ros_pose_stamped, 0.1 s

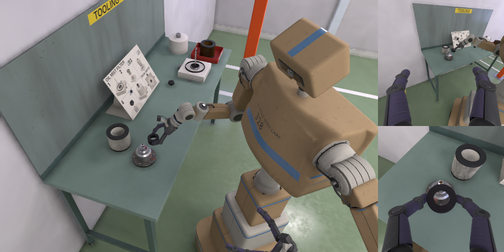R 446 -377 1002, 67 -16 -73, -22 -97 0, 51, tips 0 -33 145, 0 34 146. L 325 277 1260, 40 -87 -28, -90 -43 6, 126, tips 0 75 146, 0 -74 147. Base. Camera 623 541 2032, -26 -65 -71, -94 34 3
right_pose: {position: {x: 0.4464, y: -0.3773, z: 1.0018}, orientation: {x: 0.923, y: -0.105, z: 0.368, w: 0.044}}
right_gripper: {position: 0.0506}
right_thumb: {thumb_x: 0.0000, thumb_y: -0.0329, thumb_z: 0.1451}
right_index: {index_x: 0.0000, index_y: 0.0343, index_z: 0.1461}
left_pose: {position: {x: 0.3247, y: 0.2772, z: 1.2598}, orientation: {x: 0.687, y: -0.411, z: 0.494, w: 0.339}}
left_gripper: {position: 0.1261}
left_thumb: {thumb_x: 0.0000, thumb_y: 0.0746, thumb_z: 0.1460}
left_index: {index_x: 0.0000, index_y: -0.0741, index_z: 0.1465}
base: {forward: 0.0000, left: 0.0000, turn_left: 0.000}

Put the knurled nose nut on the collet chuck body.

right_pose: {position: {x: 0.4508, y: -0.3784, z: 1.0011}, orientation: {x: 0.923, y: -0.105, z: 0.368, w: 0.044}}
right_gripper: {position: 0.0361}
right_thumb: {thumb_x: 0.0000, thumb_y: 0.0025, thumb_z: 0.1313}
right_index: {index_x: 0.0000, index_y: -0.0167, index_z: 0.1211}
left_pose: {position: {x: 0.3245, y: 0.2773, z: 1.2598}, orientation: {x: 0.686, y: -0.412, z: 0.494, w: 0.339}}
